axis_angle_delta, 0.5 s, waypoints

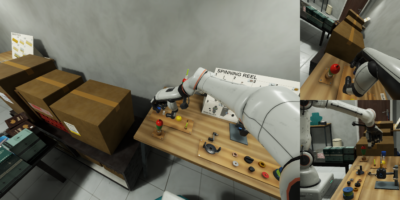R 470 302 102, 0 2 -100, 19 98 2, 22, tips 24 36 155, 24 97 156, 9 62 105, -14 58 92, -31 56 84. Camera 19 190 607, 70 29 -66, 39 -92 0

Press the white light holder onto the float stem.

position: 7.1 0.3 -3.5; rotation: 0.01 -0.03 -1.00 33.9; gripper: 2.1; thumb: 0.0 0.0 0.0; index: 0.0 0.0 0.0; middle: 0.0 0.0 0.0; ring: 0.0 -0.2 0.2; little: 0.0 0.0 0.0
